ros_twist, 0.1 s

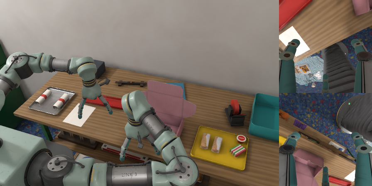R 334 -348 177, 0 0 -100, 0 100 0, 142, tips 0 -82 147, 71 41 147, -71 41 147. L 490 -62 169, 0 0 -100, 0 -100 0, 142, tips 0 82 147, 71 -41 147, -71 -41 147. Base. Camera -277 -638 1017, 70 31 -64, 36 -93 -5

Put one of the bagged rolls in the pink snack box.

right_twist: {linear: {x: 0.002, y: -0.006, z: -0.003}, angular: {x: 0.00, y: 0.00, z: 0.00}}
right_gripper: {position: 0.142}
right_thumb: {thumb_x: 0.000, thumb_y: 0.000, thumb_z: 0.000}
right_index: {index_x: 0.000, index_y: 0.000, index_z: 0.000}
right_middle: {middle_x: 0.000, middle_y: 0.000, middle_z: 0.000}
left_twist: {linear: {x: 0.001, y: -0.006, z: -0.001}, angular: {x: 0.00, y: 0.00, z: 0.00}}
left_gripper: {position: 0.142}
left_thumb: {thumb_x: 0.000, thumb_y: 0.000, thumb_z: 0.000}
left_index: {index_x: 0.000, index_y: 0.000, index_z: 0.000}
left_middle: {middle_x: 0.000, middle_y: 0.000, middle_z: 0.000}
cmd_vel: {linear: {x: 0.025, y: -0.201}, angular: {z: 0.00}}
